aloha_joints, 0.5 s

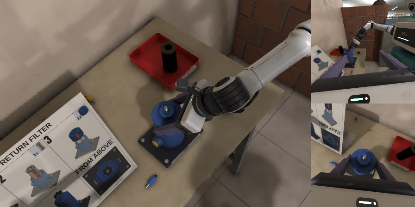R joints 107 41 -106 111 -117 62 68, 582 -131 976, 63 13 -76, 20 -98 0, 88. L joints 47 52 -20 91 -44 87 -51, 445 181 1128, -7 -98 -20, -99 5 11, 128. Torso joints 326. Camera 305 171 1695, 38 -38 -84, -81 -57 -12
[0.828, 0.911, -0.342, 1.581, -0.762, 1.527, -0.887, 1.00, 1.862, 0.716, -1.847, 1.939, -2.047, 1.081, 1.195, 0.68, 0.326]

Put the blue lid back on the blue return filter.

[0.828, 0.911, -0.342, 1.581, -0.762, 1.527, -0.887, 1.00, 1.861, 0.716, -1.845, 1.937, -2.041, 1.080, 1.190, 0.87, 0.326]
